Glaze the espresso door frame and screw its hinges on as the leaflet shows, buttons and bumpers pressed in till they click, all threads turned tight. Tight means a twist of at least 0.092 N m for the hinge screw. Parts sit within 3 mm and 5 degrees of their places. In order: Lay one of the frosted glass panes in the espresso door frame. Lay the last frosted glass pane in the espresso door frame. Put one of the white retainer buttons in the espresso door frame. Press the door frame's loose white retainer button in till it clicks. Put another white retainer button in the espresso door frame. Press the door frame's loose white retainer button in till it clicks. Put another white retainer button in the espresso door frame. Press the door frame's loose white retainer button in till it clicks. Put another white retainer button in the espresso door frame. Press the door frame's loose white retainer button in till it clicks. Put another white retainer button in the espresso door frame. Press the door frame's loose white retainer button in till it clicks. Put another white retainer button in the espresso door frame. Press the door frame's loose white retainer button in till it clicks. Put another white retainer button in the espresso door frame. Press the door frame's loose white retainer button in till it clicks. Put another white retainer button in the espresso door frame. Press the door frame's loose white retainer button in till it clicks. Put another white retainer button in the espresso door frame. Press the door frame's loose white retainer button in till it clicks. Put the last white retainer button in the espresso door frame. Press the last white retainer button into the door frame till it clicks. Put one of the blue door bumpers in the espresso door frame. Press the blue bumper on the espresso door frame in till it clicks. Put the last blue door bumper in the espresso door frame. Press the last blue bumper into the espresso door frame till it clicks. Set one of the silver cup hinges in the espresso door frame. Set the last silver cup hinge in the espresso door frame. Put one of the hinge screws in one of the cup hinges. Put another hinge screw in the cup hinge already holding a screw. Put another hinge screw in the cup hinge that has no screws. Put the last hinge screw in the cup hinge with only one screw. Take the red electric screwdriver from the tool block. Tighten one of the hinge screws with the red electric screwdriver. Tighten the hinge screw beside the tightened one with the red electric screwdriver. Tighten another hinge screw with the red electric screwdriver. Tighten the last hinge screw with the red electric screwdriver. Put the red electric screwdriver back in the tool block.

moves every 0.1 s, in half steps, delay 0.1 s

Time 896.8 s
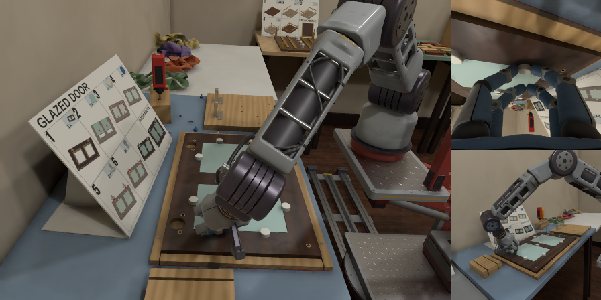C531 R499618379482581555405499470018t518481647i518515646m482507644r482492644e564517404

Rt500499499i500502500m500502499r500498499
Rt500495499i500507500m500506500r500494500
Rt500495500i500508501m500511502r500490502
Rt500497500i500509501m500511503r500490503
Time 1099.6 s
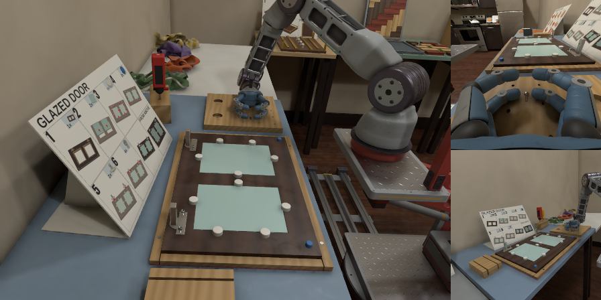C531 R528619513499515401400500501018t518483630i518517631m482517630r482483630e559527542

R500496497526500501500
R498498496534500500500
R499500494540500499500
R501500496540500499500
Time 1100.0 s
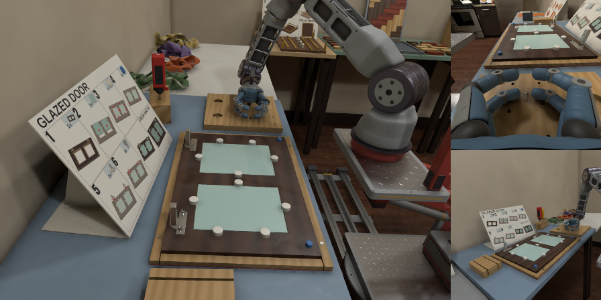C531 R527619513499534406400500501018t518483630i518517631m482517630r482483630e561519538

R501500496539500501500
R499500494539502501500
R499500494542502500500
R499500494540500499500
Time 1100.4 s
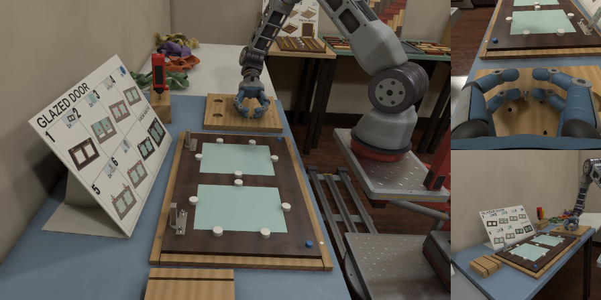C531 R527620512498558419400500502018t518483630i518517631m482517630r482483630e565506529

R499502494540500499500
R499502494540500499500
R499500494539502501500
R499502494539502501500
